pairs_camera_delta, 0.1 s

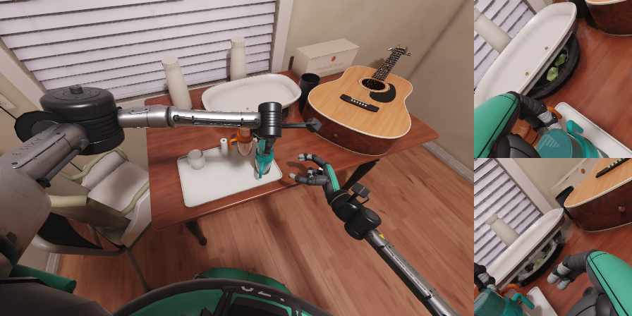R 194 28 594, -82 -25 51, 53 -68 51, 66, tips 15 6 124, 23 87 125, 6 88 125, -10 40 66, -22 38 59. L 93 -40 605, 3 61 79, -5 79 -61, 42, tips 16 -17 124, 25 -73 125, 6 -74 125, -10 -42 56, -22 -42 51. Base. Head 12 48. Camera 1332, -2 -61 -79

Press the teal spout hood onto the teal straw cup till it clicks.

R: position x=+0 y=+0 z=+0 grip=+1 thumb thumb_x=+0 thumb_y=+0 thumb_z=+0 index index_x=+0 index_y=+1 index_z=+0 middle middle_x=+0 middle_y=+0 middle_z=+0 ring ring_x=+0 ring_y=+0 ring_z=-1 little little_x=+1 little_y=+0 little_z=-1 | L: position x=+0 y=+0 z=+0 rotation rx=-0.1 ry=+0.0 rz=+0.0 grip=-15 thumb thumb_x=+5 thumb_y=-47 thumb_z=-18 index index_x=-4 index_y=+24 index_z=-7 middle middle_x=+0 middle_y=+25 middle_z=-9 ring ring_x=+0 ring_y=+0 ring_z=+0 little little_x=+0 little_y=+0 little_z=+0 | base forward=+0 left=+0 turn_left=+0.0
